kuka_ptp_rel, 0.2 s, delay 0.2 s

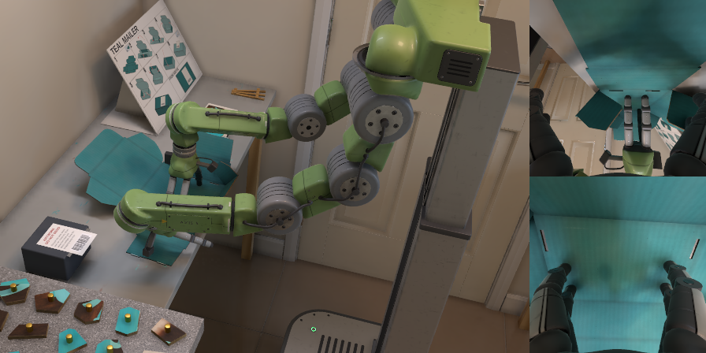R joints -24 21 22 55 41 -121 -25, 545 13 15, 1 0 -100, -2 100 0, 126, tips 18 -74 146, 18 73 147, -18 74 147, -18 -74 147. L joints 16 9 36 46 92 -135 -146, 511 152 38, -10 -69 -72, 99 -14 -1, 126, tips 19 101 127, 18 -101 129, -18 -102 129, -18 104 127. Torso joints 728. Base. Camera 62 1290 1135, 16 -78 -61, -96 -26 7

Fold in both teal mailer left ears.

R: PTP_REL {A1 0.00, A2 -0.08, A3 0.06, A4 0.08, A5 0.03, A6 -0.06, A7 0.03}
R: GRIP(126.0)
R: SET_ring({ring_x 0.0, ring_y 0.1, ring_z -1.1})
L: PTP_REL {A1 0.25, A2 2.91, A3 -2.31, A4 -1.68, A5 -1.08, A6 1.17, A7 -1.76}
